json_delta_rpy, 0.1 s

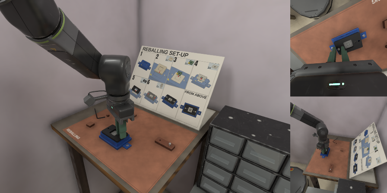R 459 305 46, 0 0 -100, 3 100 0, 16. Base. Camera 276 -117 402, 50 75 -44, 83 -55 0

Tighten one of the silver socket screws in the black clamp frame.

{"arm": {"position": {"x": 0.1, "y": -0.2, "z": 0.4}, "rotation": {"roll": 0.0, "pitch": 0.1, "yaw": 11.9}}}
